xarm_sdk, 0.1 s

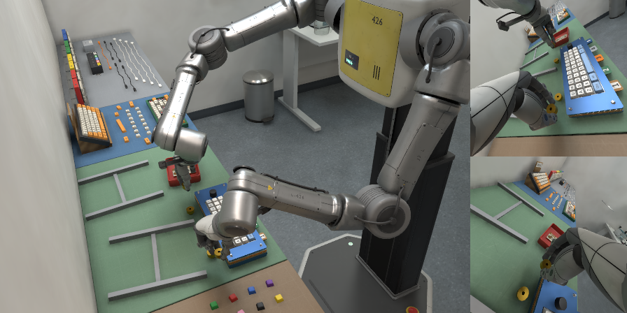R 626 -163 76, 0 0 -100, -5 -100 0, 17, tips 16 35 134, 26 68 135, 7 67 135, -11 45 61. L 635 140 76, 0 0 -100, -35 94 0, 17, tips 15 -32 134, 25 -66 135, 7 -65 135, -11 -44 66. Base. Camera 826 830 854, -29 -77 -57, -92 39 -7
right.set_servo_cartesian([626.5, -163.1, 75.9, -179.9, -0.2, -2.6])
right.set_gripper_position(138)
right.move_thumb(15.9, 34.7, 134.1)
right.move_index(25.8, 68.0, 135.0)
right.move_middle(7.3, 67.4, 135.0)
right.move_ring(-10.5, 44.9, 61.3)
left.set_servo_cartesian([635.0, 139.5, 76.1, -179.9, 0.0, -159.3])
left.set_gripper_position(141)
left.move_thumb(15.5, -31.8, 134.1)
left.move_index(25.5, -65.7, 135.4)
left.move_middle(7.0, -64.5, 135.0)
left.move_ring(-10.6, -43.7, 65.9)
base.move(0.0, 0.0, 0.0)

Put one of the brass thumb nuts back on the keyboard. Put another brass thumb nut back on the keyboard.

right.set_servo_cartesian([589.1, -158.7, 87.0, -179.8, -0.1, -6.4])
right.set_gripper_position(16)
right.move_thumb(16.7, 48.4, 129.9)
right.move_index(24.5, 60.6, 132.8)
right.move_middle(6.5, 60.6, 132.4)
right.move_ring(-11.5, 46.4, 60.4)
left.set_servo_cartesian([612.2, 138.8, 86.7, -180.0, -0.1, -134.3])
left.set_gripper_position(16)
left.move_thumb(16.5, -46.8, 130.2)
left.move_index(24.4, -58.7, 133.3)
left.move_middle(6.3, -58.3, 132.5)
left.move_ring(-10.6, -44.2, 62.9)
